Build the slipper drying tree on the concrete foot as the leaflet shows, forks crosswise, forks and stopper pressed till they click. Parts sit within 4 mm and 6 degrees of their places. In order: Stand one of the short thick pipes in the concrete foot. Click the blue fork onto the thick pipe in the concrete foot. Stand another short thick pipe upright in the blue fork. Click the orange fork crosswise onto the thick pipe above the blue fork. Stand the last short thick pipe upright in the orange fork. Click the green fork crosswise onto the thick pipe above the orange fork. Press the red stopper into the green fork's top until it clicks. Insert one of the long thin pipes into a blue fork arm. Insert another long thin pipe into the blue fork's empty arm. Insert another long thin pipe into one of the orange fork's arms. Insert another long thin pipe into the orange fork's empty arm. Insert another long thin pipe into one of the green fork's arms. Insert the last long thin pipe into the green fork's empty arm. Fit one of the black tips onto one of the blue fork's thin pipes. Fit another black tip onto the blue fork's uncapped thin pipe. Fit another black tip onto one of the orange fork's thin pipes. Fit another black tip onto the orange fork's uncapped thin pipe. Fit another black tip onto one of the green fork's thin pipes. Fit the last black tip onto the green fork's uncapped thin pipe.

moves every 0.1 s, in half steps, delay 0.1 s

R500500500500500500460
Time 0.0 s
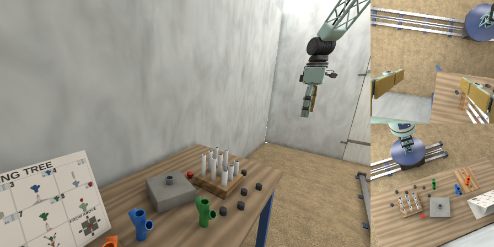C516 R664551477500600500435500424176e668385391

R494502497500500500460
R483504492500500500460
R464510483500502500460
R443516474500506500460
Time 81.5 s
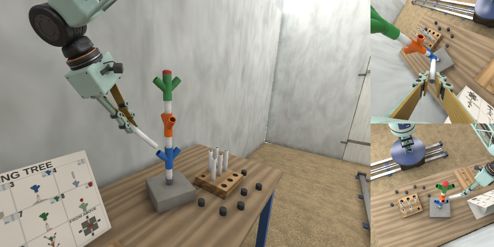C516 R449548400529586543488548413020e529442323

R505522511504498501500
R505514505
hold
hold
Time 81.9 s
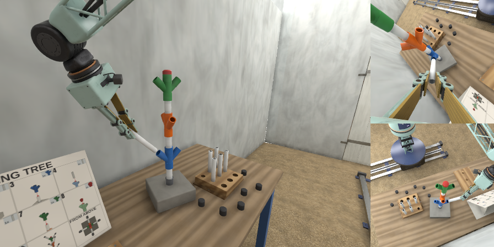C516 R449553402529584545489550414020e529442323

hold
R503504504
R509510505
R511514508
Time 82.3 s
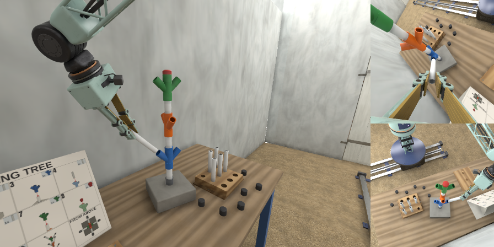C516 R450553403529585545489550414020e529442324

R511514506
R515516508
R519520511
R519522511
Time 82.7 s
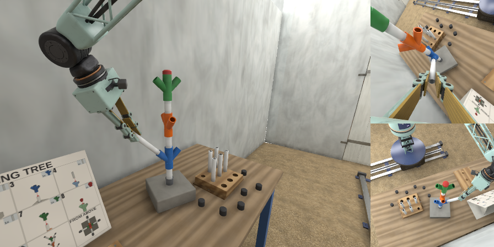C516 R453557404529584545489550414020e530441325

R519522511
R515516508
R509510505
hold
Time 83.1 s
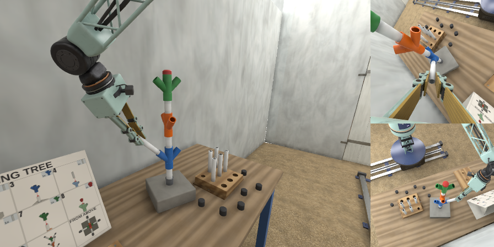C516 R456561406529585545489550414020e531440327

hold
R502504500500500498524
hold
hold
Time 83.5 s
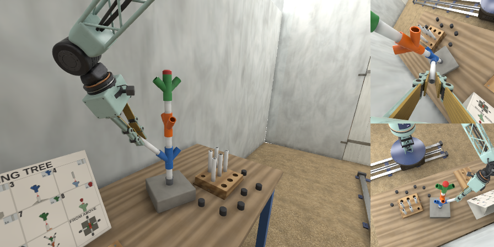C516 R456561406529584545489550414020e531440326

hold
hold
hold
hold
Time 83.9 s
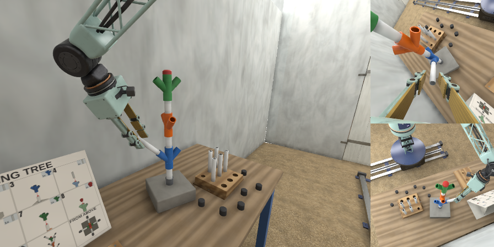C516 R456561406529584545489550414044e531440327

hold
R497490496
R495476491
R490452481
R491434475500500502500
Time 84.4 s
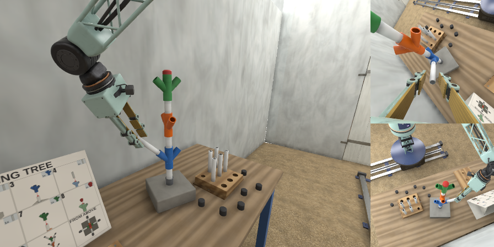C516 R456558405529584545489550414044e531437325

R506420469496498501500
R530416470492498503500
R558426473489496505500
R576440478487496504500
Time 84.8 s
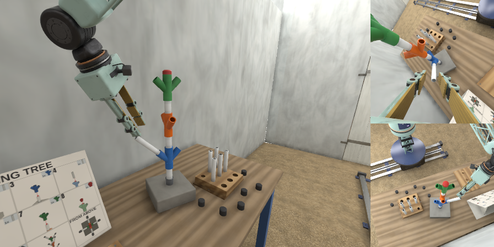C516 R458542399526586544490548413044e538418321

R593454484485494504500
R603462487483496504500
R612470492481496504500
R615480499481496504500
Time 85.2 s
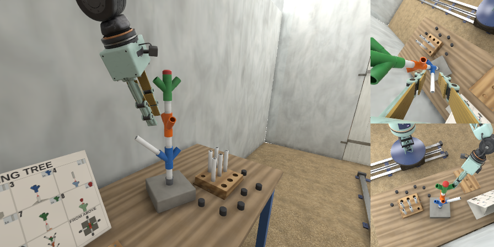C516 R478533395520590538492541409044e555393322

R614494509481496504500
R615504517481496504500
R607520530481494504500
R601534543481494504500
